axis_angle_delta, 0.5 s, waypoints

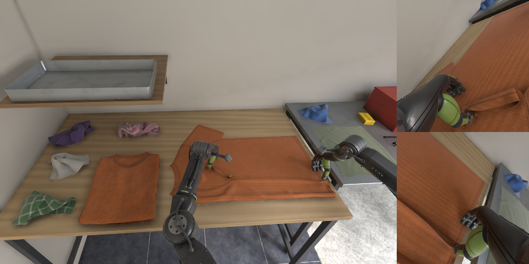R 613 -240 34, -26 0 -97, 97 0 -26, 48, tips 15 16 124, 21 78 125, 4 79 125, -12 79 122, -28 81 110. L 706 232 26, 7 -3 -100, -91 42 -8, 49, tips 15 -15 124, 21 -79 125, 4 -79 125, -13 -79 122, -28 -81 109. Base. Camera 43 349 777, 76 -6 -65, -6 -100 1

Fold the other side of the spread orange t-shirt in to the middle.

right position: 3.1 0.0 -0.1; rotation: 0.00 -1.00 0.00 8.5; gripper: 5.0; thumb: -0.1 -0.2 0.0; middle: 0.0 0.0 0.0; ring: 0.0 0.0 0.0; little: 0.0 -0.1 0.0
left position: 3.7 -1.6 0.2; rotation: -0.32 -0.94 0.13 5.2; gripper: 4.9; thumb: 0.0 -0.1 0.0; index: 0.0 0.1 0.0; middle: 0.0 0.0 0.0; ring: 0.0 0.0 0.0; little: 0.0 0.1 0.0
